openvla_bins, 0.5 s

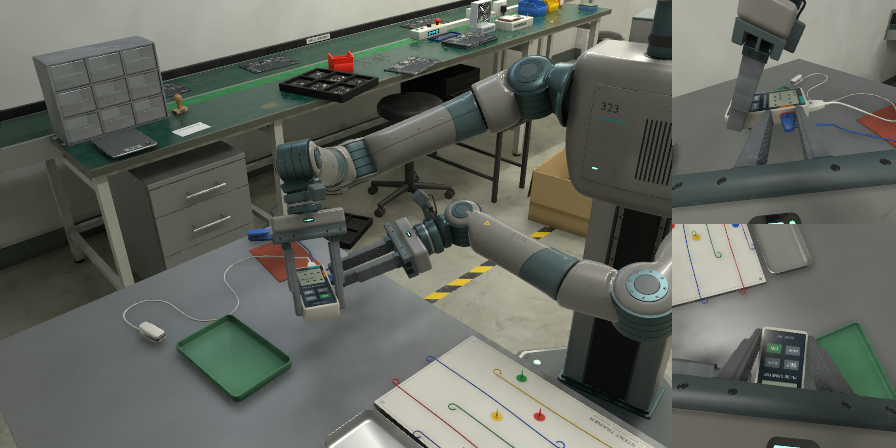R -29 144 1096, 15 99 -1, -97 15 -18, 65. L 3 95 1166, -93 37 -1, -21 -49 85, 35. Camera 782, -5 -86 -50

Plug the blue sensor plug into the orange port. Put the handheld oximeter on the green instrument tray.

125 129 127 128 124 128 109 150 119 128 128 128 128 70
